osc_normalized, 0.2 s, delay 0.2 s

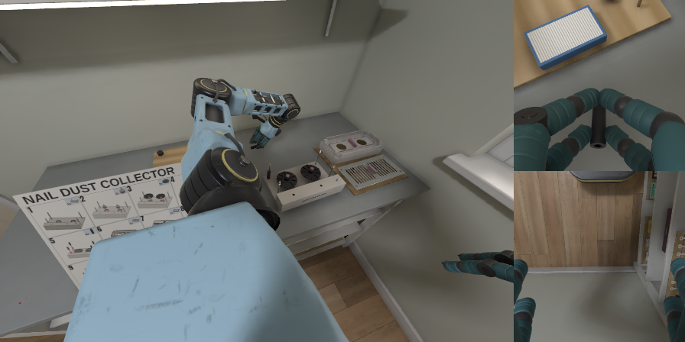R 411 -21 275, 0 0 -100, 0 100 0, 112, tips 19 -66 131, 19 66 131, -19 66 131, -19 -66 131. L 255 658 78, -50 26 -83, 44 90 1, 0, tips 18 7 130, 19 -7 130, -19 -13 132, -19 12 132. Base. Head 72 49. Camera 77 77 578, 20 63 -75, 95 -30 0

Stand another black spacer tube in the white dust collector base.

[-0.001, -0.002, 0.000, 0.000, 0.000, 0.000, -1.00, 0.000, 0.000, 0.000, 0.000, 0.000, 0.000, 0.000, 0.000, 0.000, 0.000, 0.000, 0.000, -0.021, -0.048, -0.048, -0.073, -0.375, 0.204, 1.00, 0.000, 0.000, 0.000, 0.000, 0.000, 0.000, 0.000, 0.000, 0.000, 0.000, 0.000, 0.000, 0.000, 0.000, 0.000, 0.000, 0.000]
